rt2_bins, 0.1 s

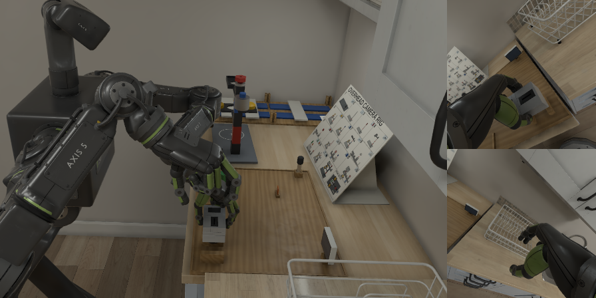R 367 -384 1252, 17 -2 -99, 98 -10 17, 59, tips 15 10 124, 24 84 125, 6 84 125, -10 41 66, -21 39 60. L 394 -109 994, 0 0 -100, -100 2 0, 50, tips 15 -13 124, 23 -79 125, 6 -78 125, -10 -40 59, -21 -40 54. Base. Camera 361 -1005 1667, 4 89 -46, 100 -2 5

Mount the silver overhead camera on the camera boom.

0 128 128 128 128 128 128 96 128 128 128 128 128 128 128 128 128 128 128 128 128 128 128 128 128 131 128 128 128 161 128 128 128 128 128 128 128 128 128 128 128 128 128 128 128 128 128 128
